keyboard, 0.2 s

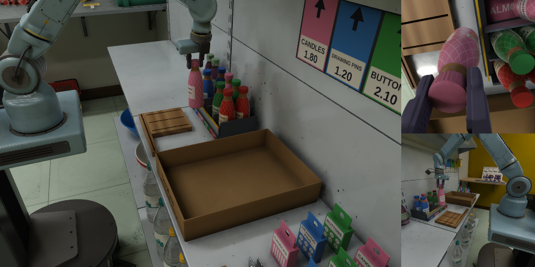R -8 394 1049, -7 98 20, 93 -1 36, 31. Camera 641, 0 54 84, 100 1 0

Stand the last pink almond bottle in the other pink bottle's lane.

> d15 f2 w34 q5 x9
